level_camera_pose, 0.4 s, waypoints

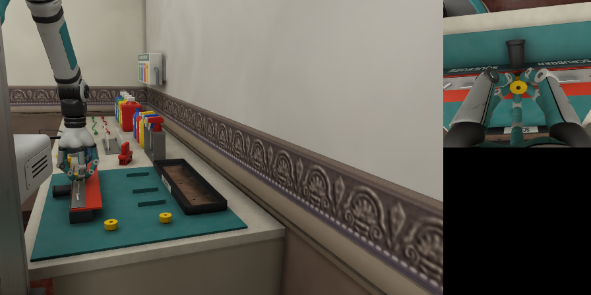R -423 336 999, 0 100 0, 60 0 80, 24, tips 0 -19 146, 20 -6 146, 12 18 146, -12 16 146, -16 -5 146. Camera 411, 1 23 97, 100 -3 0
R394584500500600500560500580024t500500500i500500500m500500500r500500500l500500500

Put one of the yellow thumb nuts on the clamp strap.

R394584500500600500600500506010t500526482i464512472m483468474r521472475l525511482
